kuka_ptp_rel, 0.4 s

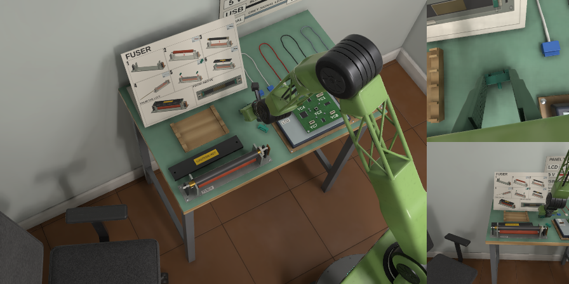R joints 2 38 125 17 -18 -9, 839 -48 9, 56 -11 -82, -20 -98 0, 37. Torso joints 591. Camera 245 760 1680, 31 -33 -89, -70 -71 2

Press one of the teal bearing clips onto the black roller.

PTP_REL {A1 -0.37, A2 -4.55, A3 -0.31, A4 6.64, A5 5.10, A6 -3.99}
GRIP(0.0)
